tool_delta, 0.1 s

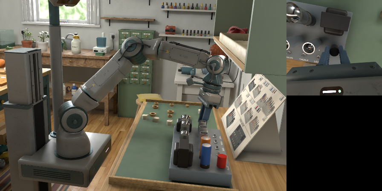R 243 404 1074, -16 99 -1, -11 -1 99, 25. Base. Camera 496, 1 28 96, 100 -4 0

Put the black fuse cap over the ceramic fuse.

R500500502490501557497 B500500500
